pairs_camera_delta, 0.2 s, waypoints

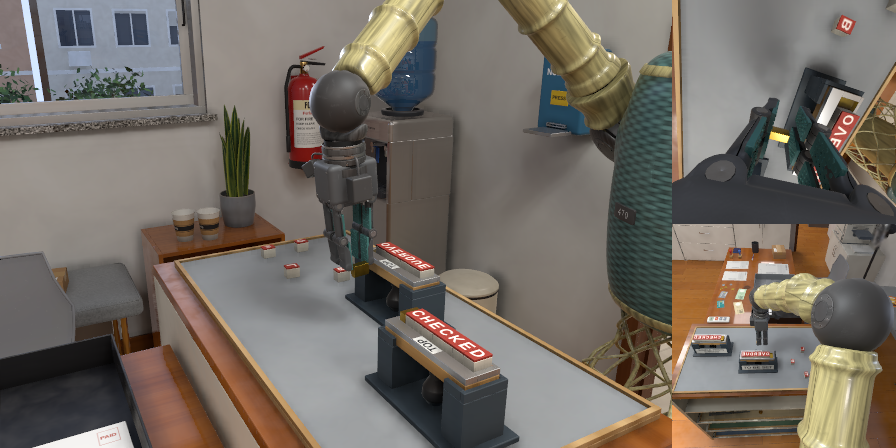R 24 43 909, 8 94 34, 88 -23 43, 25. Camera 445, -1 -95 -31

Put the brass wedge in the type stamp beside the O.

position x=+29 y=-59 z=+71 rotation rx=+0.4 ry=+0.3 rz=-0.6 grip=-25
